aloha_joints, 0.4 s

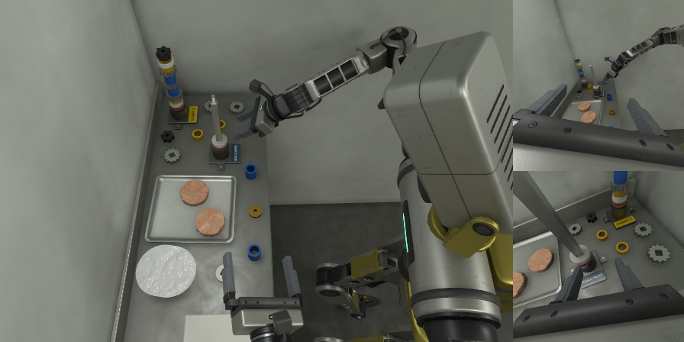R joints 73 88 -88 122 -139 43 58, 475 -385 96, 74 -3 -67, -5 -100 0, 58. L joints 19 37 -7 132 -81 57 -54, 370 68 265, 25 -97 -7, -89 -20 -42, 110. Torso joints 375. Base. Camera 344 304 930, 6 -54 -84, -99 -11 0
[0.330, 0.646, -0.127, 2.307, -1.414, 0.991, -0.934, 1.00, 1.271, 1.543, -1.535, 2.123, -2.423, 0.756, 1.019, 0.53, 0.375, 0.000, 0.000, 0.000]

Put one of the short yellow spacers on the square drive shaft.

[0.330, 0.647, -0.127, 2.308, -1.415, 0.990, -0.933, 1.00, 1.224, 1.444, -1.527, 1.847, -2.469, 0.656, 1.056, 0.53, 0.375, 0.000, 0.000, 0.000]
